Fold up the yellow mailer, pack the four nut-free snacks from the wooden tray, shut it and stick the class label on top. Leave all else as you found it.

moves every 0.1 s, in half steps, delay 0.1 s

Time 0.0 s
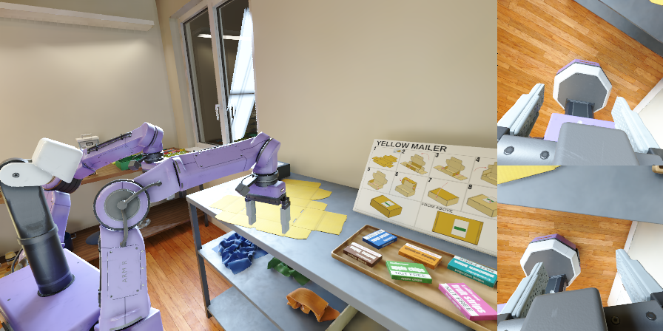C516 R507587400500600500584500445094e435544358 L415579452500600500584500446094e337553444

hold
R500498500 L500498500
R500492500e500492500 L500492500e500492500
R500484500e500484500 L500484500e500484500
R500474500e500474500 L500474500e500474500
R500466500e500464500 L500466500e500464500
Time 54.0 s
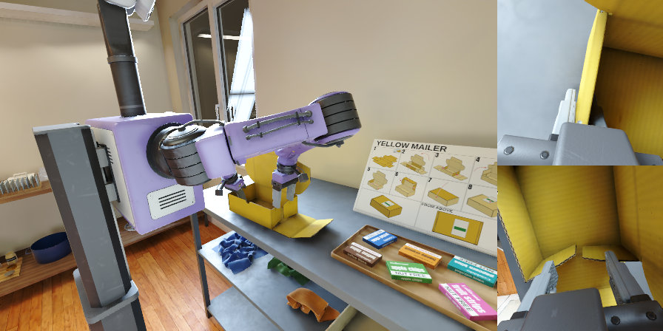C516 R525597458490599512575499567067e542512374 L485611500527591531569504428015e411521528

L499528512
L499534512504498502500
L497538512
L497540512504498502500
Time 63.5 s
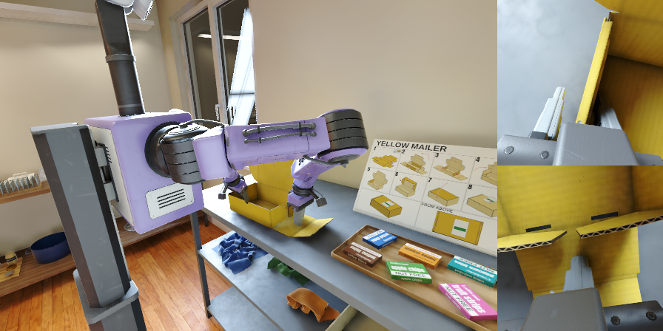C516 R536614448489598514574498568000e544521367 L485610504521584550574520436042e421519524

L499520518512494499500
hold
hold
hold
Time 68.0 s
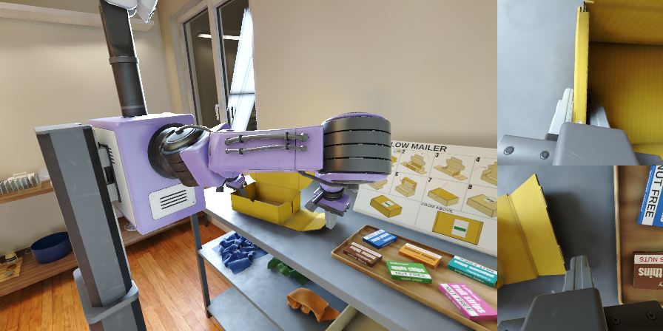C516 R559604424509595528569514429000e535519333 L487611502529592525567499426020e408521529

R498500500
R496500498
R496498496
hold
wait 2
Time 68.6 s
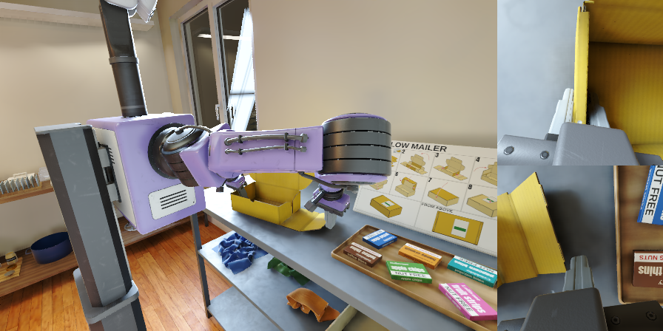C516 R558604423509595528569514429000e535519332 L487611502529592525567499426020e408521529

R504500506500498500500 L500500500500498498497
R526502531500490500500 L500502504502488498500
R549504559500480500500 L500504506506478496495
R558518573500476500500 L502508508506476496500
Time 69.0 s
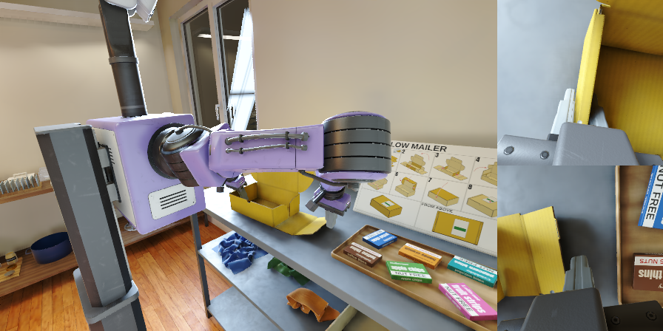C516 R559604424509595528570514430000e535519334 L487611502529592525568498427017e408522529

R550532569500478500500 L502510508506478496497
R517540557e522508567 L500516506504486498500
R486534547e515510551 L498520502
R464506542502498498500e508502530 L498520502
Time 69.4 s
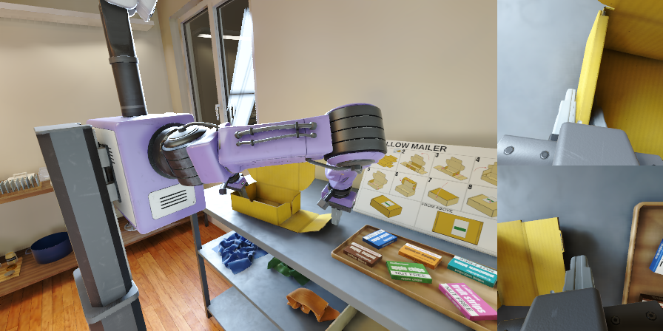C516 R567607435505596529578514439000e541517348 L487611503528591531576499435015e411522528

R454472542504500498500
R450444545506498500500
R442432547508498502510
R439432549510496501509
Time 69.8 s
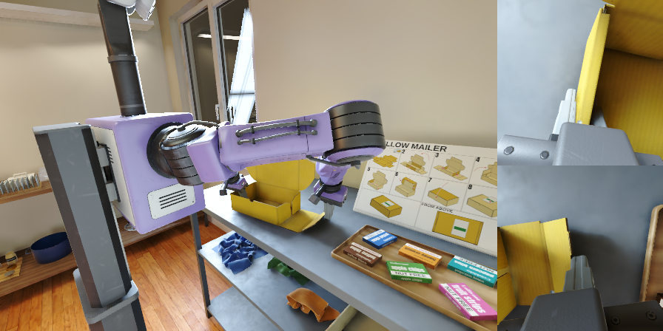C516 R561603441507595531578514439000e541516350 L487612503528591532576499435015e411522528

R446428547514496501513
R448432547516496501500
R446442547518494505529e498494496
R447454551518494507500
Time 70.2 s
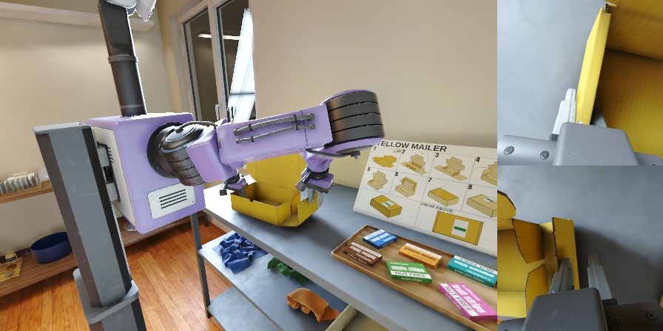C516 R552593449506592538579519442037e541512350 L487612503528591531576499435014e411522528

R445468553521492509518
R441482557521492509500
R435498562520492507500
R431510564
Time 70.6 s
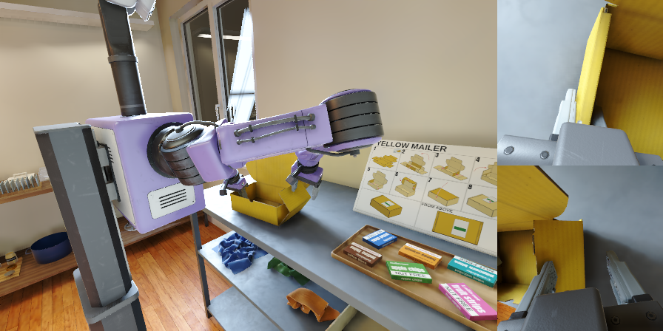C516 R544588457501588547580528447069e541512351 L487612503528591531576499435014e411522528

R431522558510496501500e509506552
R438532539e507508548
R447540521
R455538514500500498500
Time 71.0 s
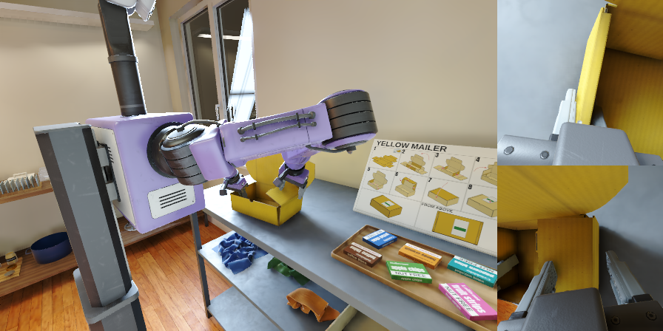C516 R533590465499585552581532450069e542512358 L487612503528591531576499435014e412522528

R461534518498500496497
R477532517494502492500
R493532510491504490490
R508534502489508489500
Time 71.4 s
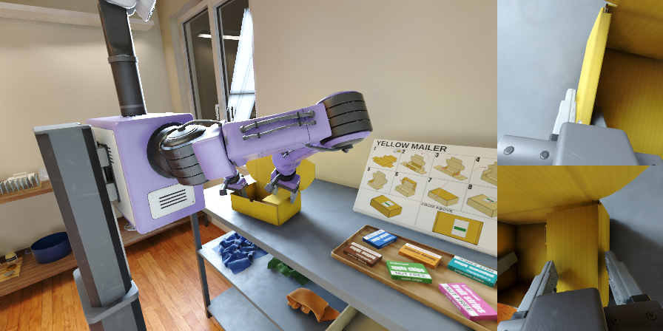C516 R528596467501586551581529449057e543512364 L487612503528591531576499435014e411522528

R512534495489508489485
R518534493489508487500
R512534495487506489490
R516542493487506487490
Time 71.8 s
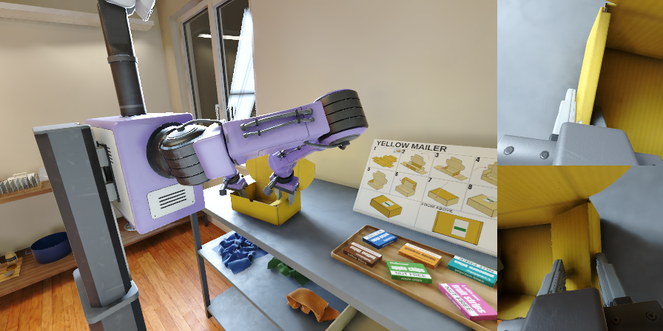C516 R529598467510588547581521444040e543512369 L487612503527591531577499436014e411522528

R512544497487506487490
R514538497485508485500
R508536498483512481500e495508552
R516540493481516473503e491508563
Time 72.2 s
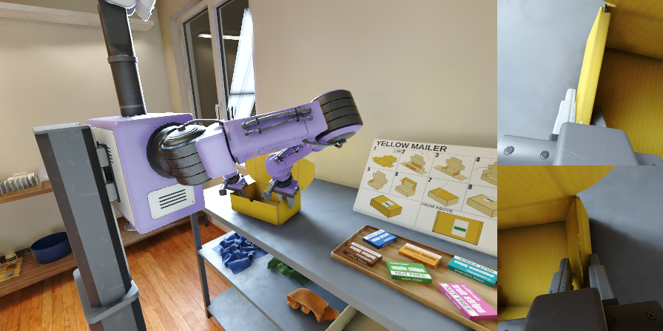C516 R531603466519589541579511440025e542512373 L487612503527591531577499436014e411522528

R526536493482520465513
R534522490484522459500
R534506490488522457504
R534498492492520460500
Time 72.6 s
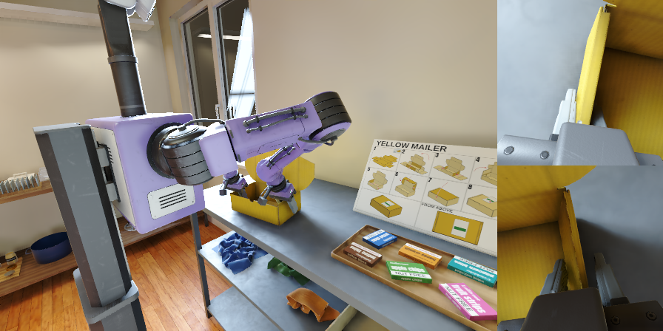C516 R533608464538588529573492432043e541513383 L487612503527591531577499436014e411522528

R530494494494514468500
R526494497497510478500
hold
hold
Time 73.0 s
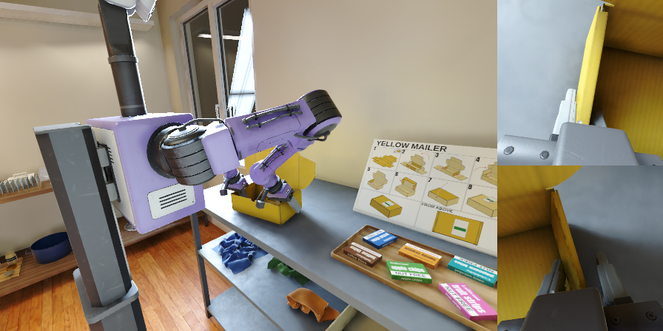C516 R536608464552582524566479428044e538511391 L487612503527591531577499436014e412522527

hold
R512500497
hold
hold
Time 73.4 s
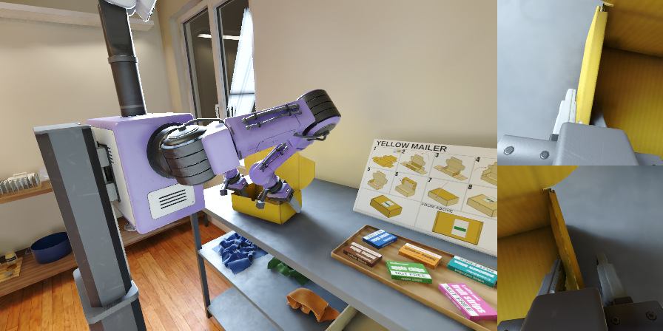C516 R536607464553581524565479427044e538511392 L487612503527591531577499437014e412522527

hold
hold
hold
hold
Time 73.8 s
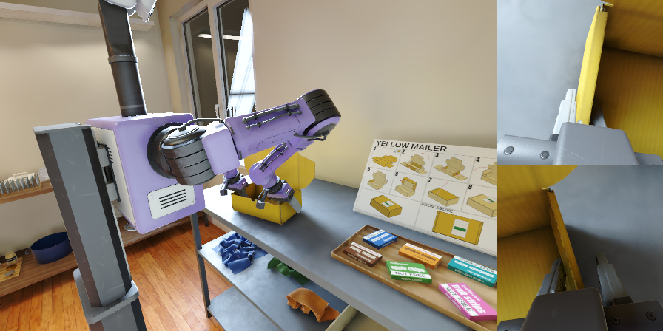C516 R537607463553581524565478427043e538511392 L487612503527591531577499437014e412522527

hold
hold
hold
hold
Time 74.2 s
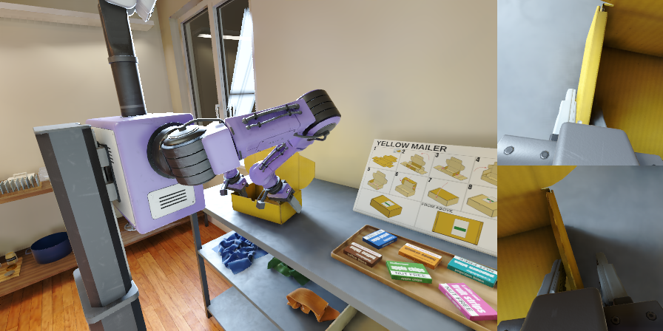C516 R537607463554581523565478427043e538511392 L487612503527591531577499437014e412522528

hold
hold
R512502499
R516504499 L496512506
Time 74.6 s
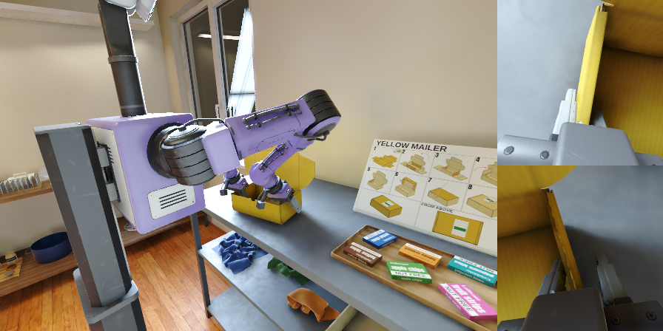C516 R537607463554581523565478427043e538511392 L487612503527591531577499437014e412522528

R516506499
R516508497
R514508497
R514508497
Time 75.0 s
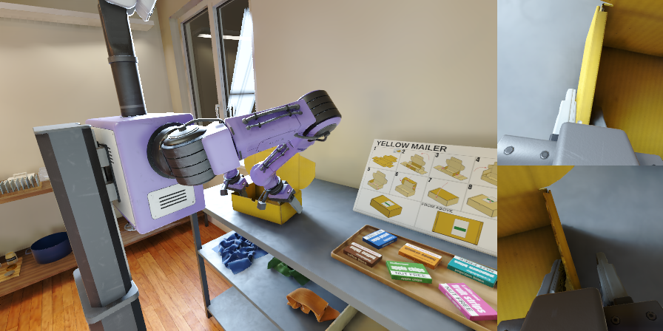C516 R538608463553581524565478427044e538512392 L487612503527591532577499437014e412522527

R514512499
R514518501
R516524501
R518528503
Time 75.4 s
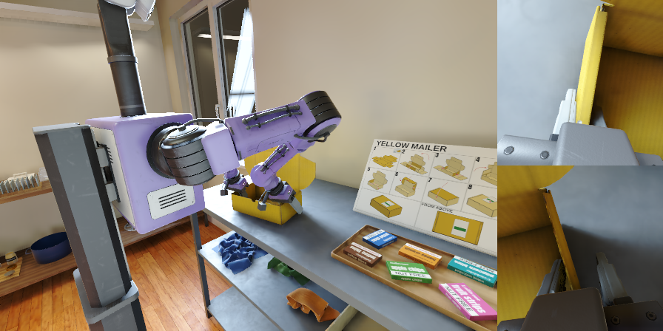C516 R538609463553581524565479427043e538512392 L487612503527591532577499437014e412522527

R518532503
R520532503
R520530503
hold
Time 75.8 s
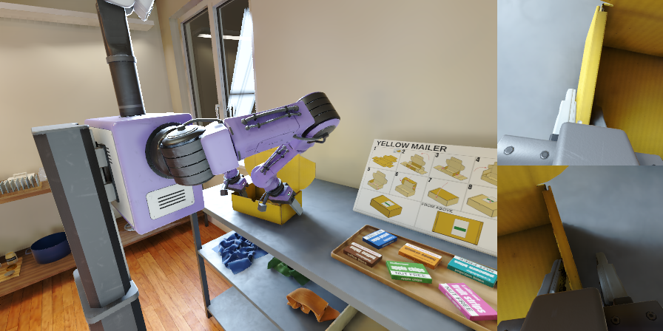C516 R538610463553581524566479428043e538513392 L487612503526591532577500437014e413522527

hold
hold
hold
R512508503502500496500e502506498
R504494506502496500490e503500490
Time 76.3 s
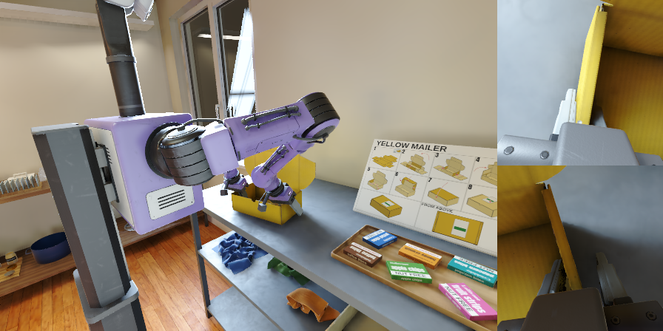C516 R538610463553582523566479428043e538513392 L487612502526591532578500437014e413522527

R498492506503490512500e510498469
R490496509505484524477
R488506507506482536500
R486516505506482540490
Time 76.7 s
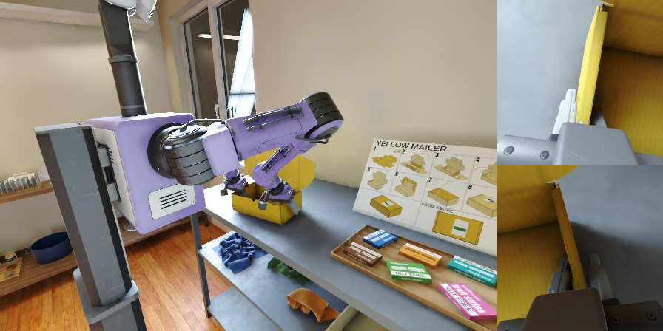C516 R536610465546585527571484431024e539513389 L487612503527591531577499436014e412522527

R488518505504486532500 L500508506
R494514506501494520500 L504504508502498500500
R501510512500504508497 L513502523502504498500
R505506520500512504500 L526502543502510498500e492508502
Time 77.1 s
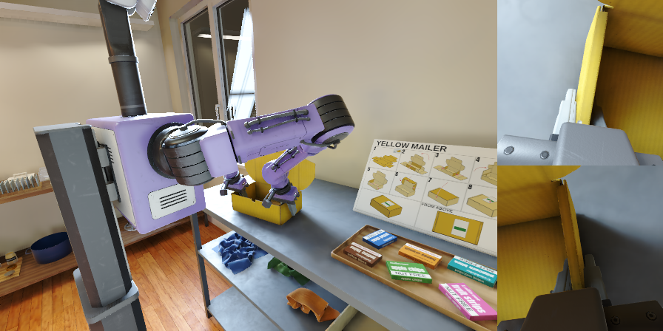C516 R534611465528590533578500437015e541514382 L487612502527591531577499436014e412522527

R508506530500520502500 L541502562502518498500e486506505
R508506534500524502500 L548502574502522498500e486508505
R508506534500524500500 L550502575502524498500e492508502
R508502532500522500514 L546500568502522498514e492504502
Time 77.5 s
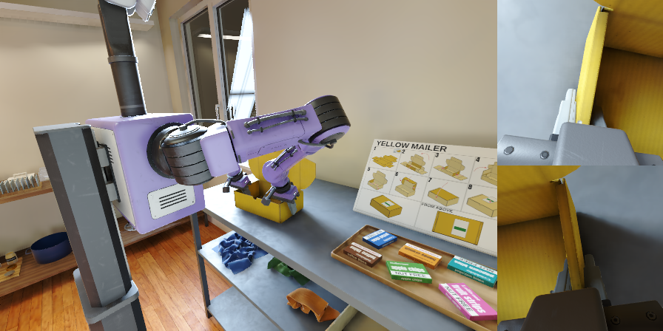C516 R535612468529591531572500430014e540515386 L492612510529591529572499430014e410522528

R503490520500516500500 L531486546502516498500e492500502
R499468510500510502508e496484504 L513468523502508500515
R490432493498504502500e501464480 L492434500500502502500
R477404477496500504500 L475406483498500504500
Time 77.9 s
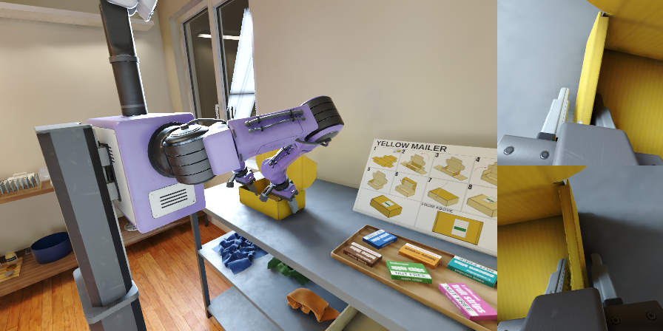C516 R536611472532591527564500423030e539514390 L498611518533591526564499423031e409523528

R472388465494500506500 L465384476496502506500
R478388461492500508512 L459380480496508508503
R503412452489502513500e503456436 L458386502497524516500
R533440440485504519511e508480425 L455396528499544522500
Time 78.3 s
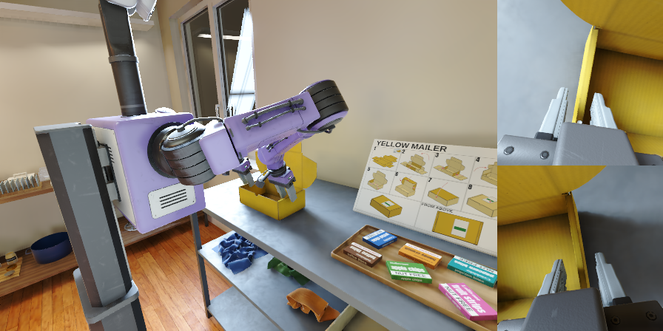C516 R533597469530592526564501423042e539505384 L494597516531592525563499423034e403514529

R560470429481506523500e512502421 L455404552502564530500
R582488420479508527510e512512421 L455412564502576532504
R596500413479510527500e510520425 L462420568502578532500
R603506408479510527500e508524431 L467430566499576528500
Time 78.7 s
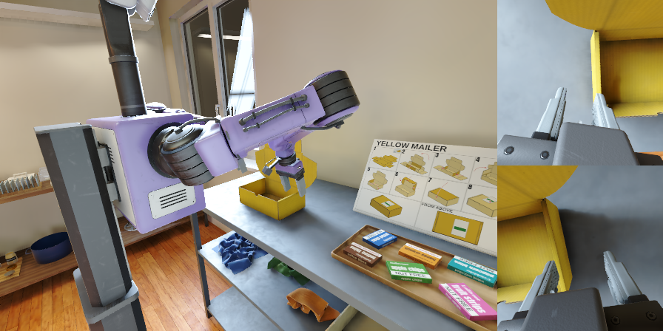C516 R539588458520597517562501421063e540503372 L486579522524595517539507408038e393509530

R609514406483512523500e507528436 L477438563499576524500
R615522404487512519500e505532440 L487444563499580522500
R623530401491514513500e503534444 L499448562499584520500
R629536397493516510503e501534450 L507452562497590518500
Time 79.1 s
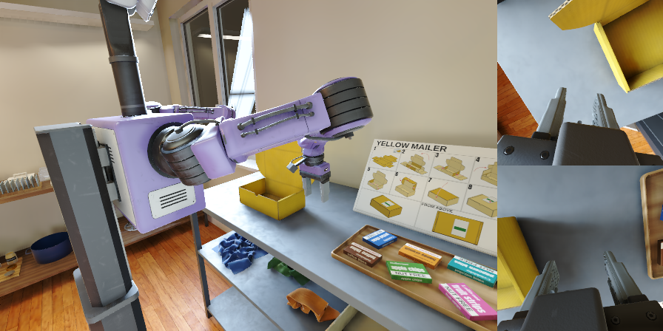C516 R556589444508599507557501418063e541507361 L482569532516598509497510401038e390508529

R635540395494516508500e500534456 L513456559495590514500
R637540393494516506500e500532468 L517460557495586512500
R637540393494516506500e501532480 L517464555495584512500
R631536397494514504500e504530496 L517464551495578510500
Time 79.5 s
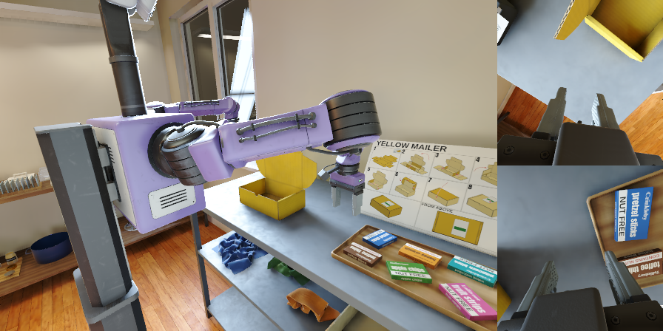C516 R576595428502600503550502413066e541513354 L484562541509600501451505413038e395508529

R596528425496510504500e502522502 L512476537496558508500
R556516457e502512506
Re500508500
hold
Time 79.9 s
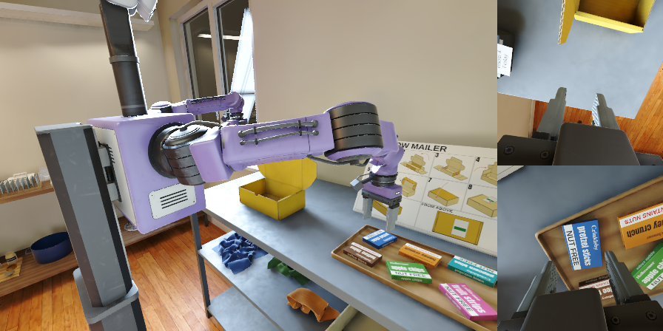C516 R593600414499600501544501410066e542517353 L486557548504600496424500435038e403508528

hold
hold
hold
R500522498
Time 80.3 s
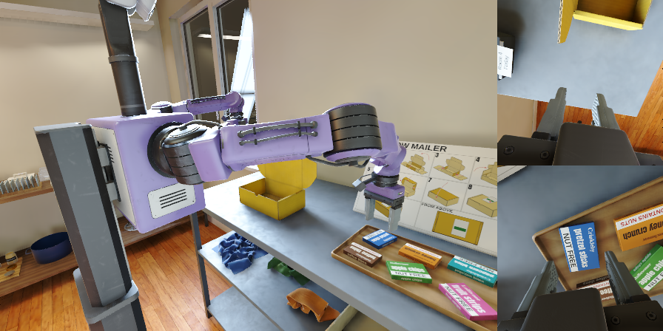C516 R593600414499600501544501410066e542517353 L486557548504600496423500436038e404508528

R500542498
R498558498
R500560498
R500558498
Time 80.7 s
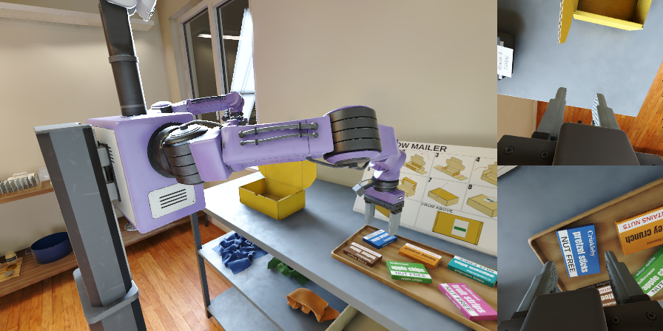C516 R593604414499600500544501410066e542519355 L486557548504600496423500436038e404508528

R500550498500502500497
R498534500
hold
R500506502500500498497
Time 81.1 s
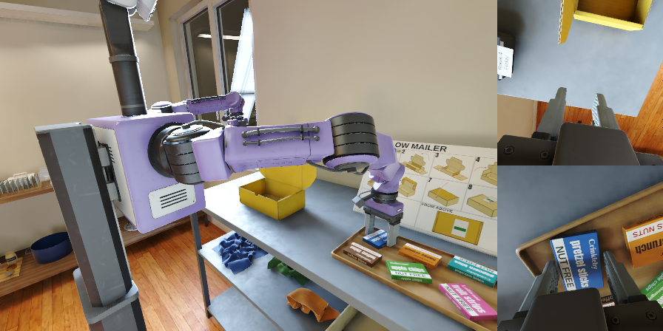C516 R593612413499600500544501410063e543522357 L486557548504600496423500436038e403508528

hold
R500500500500500500497
R500500500500500500500
R500500500500500500497
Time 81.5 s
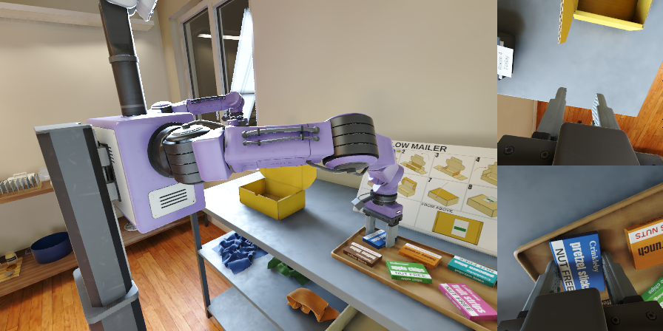C516 R593614413500600500544500410057e543522357 L486557548504600496423500436038e403508528

R500500500
R500500500500500500497
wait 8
R500468500
R496438502
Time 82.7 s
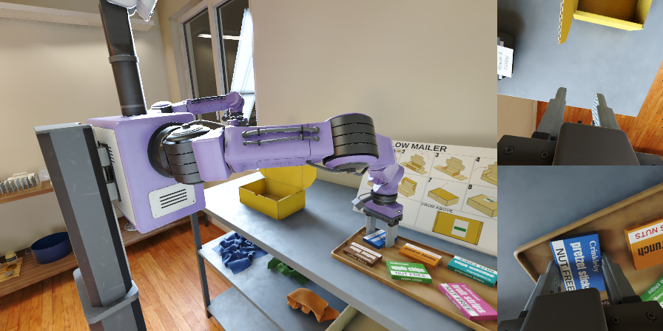C516 R593614413500600500544500410055e543522357 L486557548504600496423500436038e403508528

R485412511500498500500e492466470
R463406524500494500500
R429418550500490500500
R396434576500486500500
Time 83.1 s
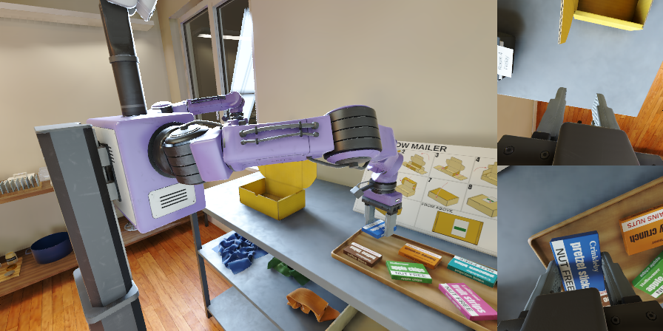C516 R592603415500600500544501410055e542517354 L486557548504600496423500436038e404508528

R371450593500484500500e497464514
R361460599500482500500e500468530
R359464600500482500500e500470544
R361466601500482502500e501472560
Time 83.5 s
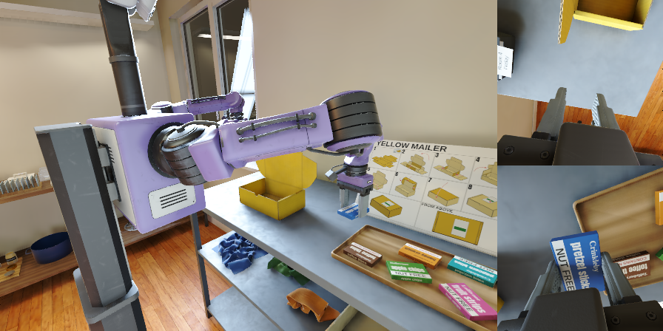C516 R574594427500600501551500414055e541512355 L486557548504600496423500436038e404508528

R365472605500484502500e498468576
R370476611500486502500e495470594
R378484619500490502500e490474611
R385490626500492500500e484484621
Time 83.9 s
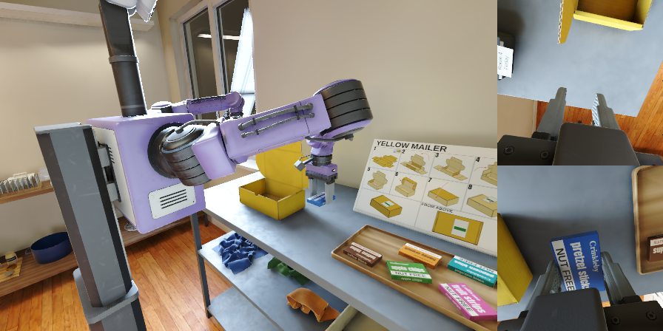C516 R554589444500600500559500419055e541507365 L486557548504600496423500436038e404508528

R391496630e477492629
R395500634500496500500e467500634
R397502636e457506636
R397504638502498502500e447514635
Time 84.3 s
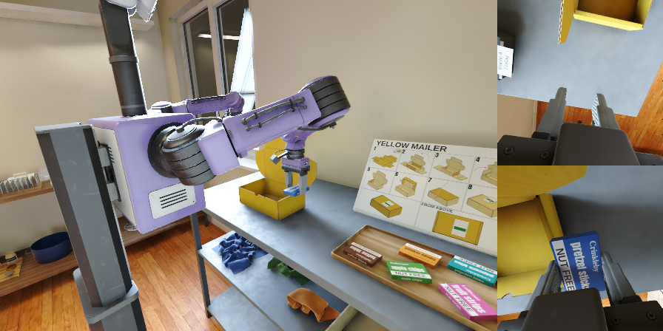C516 R538588461500600500561500421055e538504385 L486557548504600496423500436038e404508528

R397504638502498502500e435518634
R397502638502496500500e425526628
R399502638e411530627
R403502631e404538617
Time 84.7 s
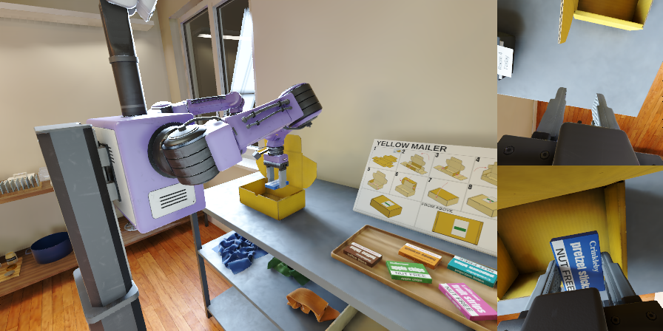C516 R521588485500600499563500422055e529507406 L486557548504600496423500436038e404508528

R427502596
hold
R485500521
hold
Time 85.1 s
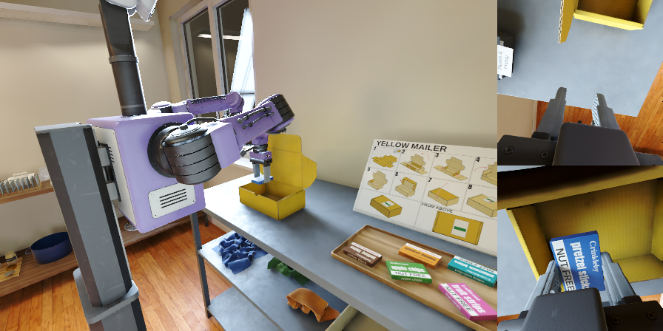C516 R508589502500600499563499423055e517512422 L486557549504600496423500436038e403508528

hold
hold
hold
hold
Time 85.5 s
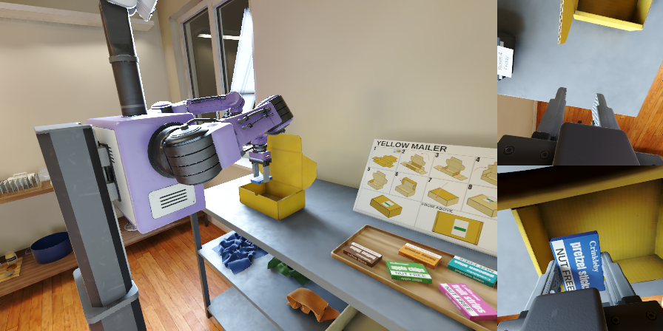C516 R508589503500600500563500423055e516512422 L486557548504600496423500436038e404508528

R502534502
R502572502
R500608502e491562515
R500620500e491572515
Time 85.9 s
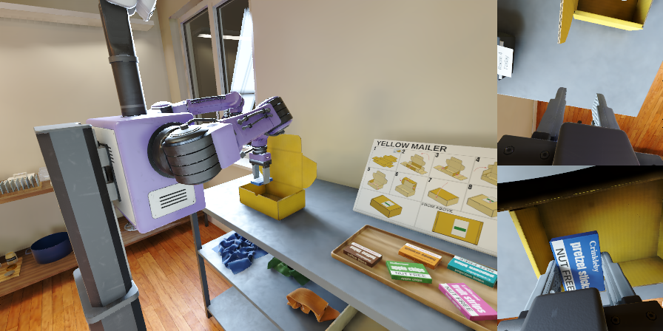C516 R508591503500600500563500423055e516514423 L486557548504600496423500436038e403508528

R500608500
R500590498
R500558498
hold
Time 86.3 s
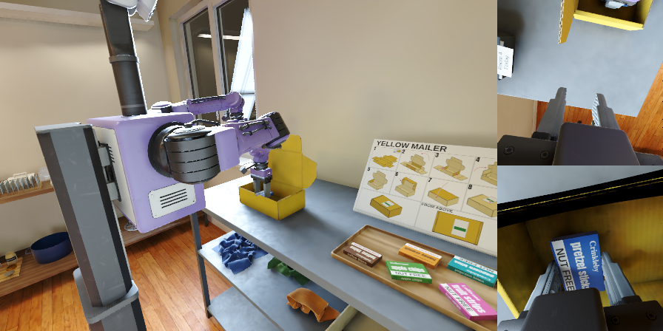C516 R508610503500600500563500423055e514524425 L486557548504600496423500436038e403508528

hold
hold
hold
R500498500500500500507
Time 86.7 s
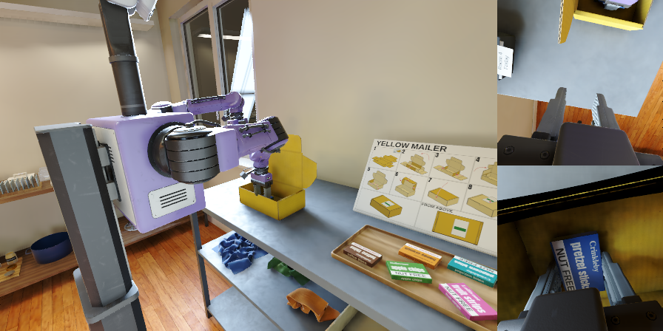C516 R508614503500600500563500423055e513526426 L486557548504600496423500436038e403508528

R500494500
R500472500
R500442500
R500400500e517440483
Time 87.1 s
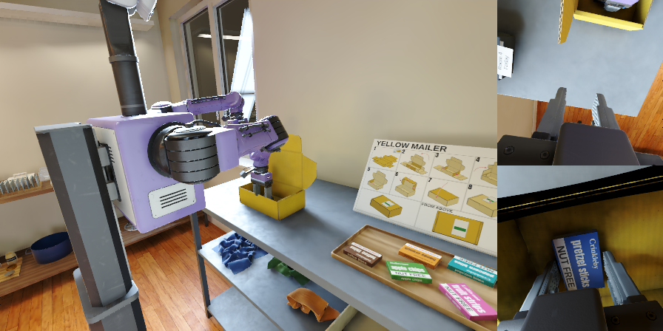C516 R508612503500600500563500423062e514526426 L486557548504600496423500436038e403508528

R504370494500500502504e523426477
R519370473500498502500e538422460
R539392446500496500506e555426437
R565432408500494500500e575438410
